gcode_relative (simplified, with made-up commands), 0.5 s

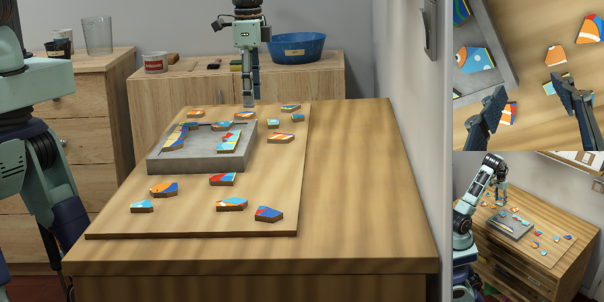R 412 433 103, -2 -1 -100, -43 90 0, 72. Base. Camera 1460 -954 491, -61 74 -29, 78 62 -7

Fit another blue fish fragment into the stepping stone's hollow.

G91 G1 X12.8 Y56.2 Z-19.9 A0.0 B0.1 C-1.8 S72.0
